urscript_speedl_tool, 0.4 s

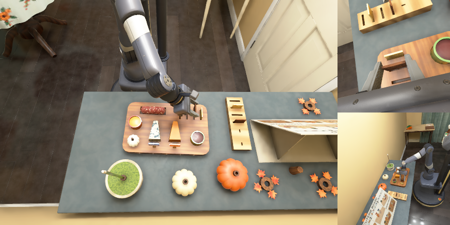R 127 646 311, 66 75 -2, -3 0 -100, 46. Base. Camera 734, 2 91 41, 100 -2 0

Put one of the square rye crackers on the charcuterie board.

speedl(in_tool([-0.009, 0.001, 0.018, -0.01, 0.02, -0.01]), a=5)
rq_move(151)
set_base([0.000, 0.000, 0.000])
